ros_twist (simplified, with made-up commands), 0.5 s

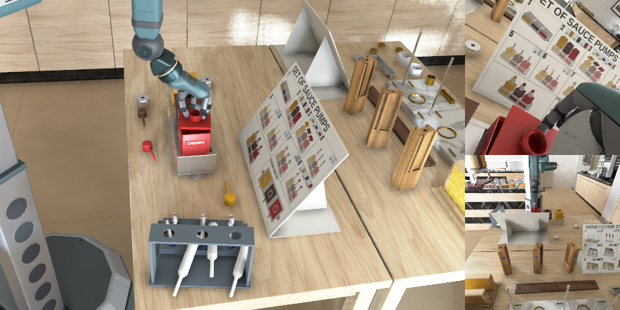R 311 -398 977, 6 3 -100, 42 -91 -1, 17, tips 15 25 124, 15 69 125, 7 45 63. Base. Camera -565 -998 1723, 68 37 -64, 52 -85 7

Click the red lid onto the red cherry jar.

twist: {linear: {x: 0.004, y: 0.002, z: -0.004}, angular: {x: 0.00, y: 0.00, z: 0.01}}
gripper: {position: 0.002}
thumb: {thumb_x: 0.000, thumb_y: 0.000, thumb_z: 0.000}
index: {index_x: 0.000, index_y: 0.000, index_z: 0.000}
middle: {middle_x: 0.000, middle_y: 0.000, middle_z: 0.000}
cmd_vel: {linear: {x: 0.000, y: 0.000}, angular: {z: 0.000}}
